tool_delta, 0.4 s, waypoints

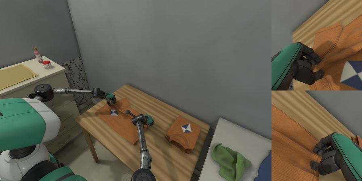R 89 795 583, 2 100 5, 61 -5 79, 22, tips 15 29 124, 21 66 125, 4 66 125, -13 65 122, -27 67 110. L -186 795 798, 5 100 3, -61 6 -79, 21, tips 15 -29 124, 21 -64 125, 4 -66 125, -13 -65 122, -28 -67 109. Base. Camera 812, 2 63 78, 100 -3 0

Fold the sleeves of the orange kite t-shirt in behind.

R500500502500500500478t501516496i500492498m500496499r500497500l500497500 L500500501500500500488t500493499i500504499m500503499r500505500l500506500 B500500500
